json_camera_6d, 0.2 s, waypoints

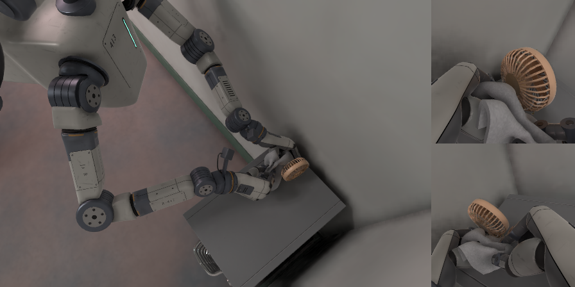R 159 79 822, 55 -34 76, 77 57 -30, 0, tips 15 36 125, 16 55 126, 6 45 63, -10 43 56, -22 42 51. L 223 83 860, 29 91 28, -96 30 3, 22, tips 14 -21 124, 15 -72 126, 6 -45 63, -10 -43 56, -22 -41 51. Camera 855, -7 -39 -92
{"right": {"position": [0.159, 0.079, 0.822], "rotation": [0.327, -0.748, -0.578, 0.766, 0.567, -0.301], "gripper": 0.000, "thumb": [0.015, 0.036, 0.125], "index": [0.016, 0.055, 0.126], "middle": [0.006, 0.045, 0.063], "ring": [-0.010, 0.043, 0.056], "little": [-0.022, 0.042, 0.051]}, "left": {"position": [0.223, 0.083, 0.860], "rotation": [0.059, 0.280, -0.958, -0.955, 0.295, 0.027], "gripper": 0.022, "thumb": [0.014, -0.021, 0.124], "index": [0.015, -0.072, 0.126], "middle": [0.006, -0.045, 0.063], "ring": [-0.010, -0.043, 0.056], "little": [-0.022, -0.041, 0.051]}}

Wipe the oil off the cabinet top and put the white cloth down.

{"right": {"position": [0.160, 0.080, 0.828], "rotation": [0.332, -0.749, -0.573, 0.767, 0.568, -0.298], "gripper": 0.000, "thumb": [0.020, 0.079, 0.102], "index": [0.025, 0.013, 0.100], "middle": [0.006, 0.045, 0.063], "ring": [-0.011, 0.043, 0.056], "little": [-0.022, 0.042, 0.051]}, "left": {"position": [0.222, 0.084, 0.859], "rotation": [0.062, 0.281, -0.958, -0.956, 0.294, 0.024], "gripper": 0.007, "thumb": [0.018, -0.056, 0.113], "index": [0.020, -0.039, 0.113], "middle": [0.006, -0.045, 0.063], "ring": [-0.011, -0.043, 0.055], "little": [-0.021, -0.041, 0.052]}}
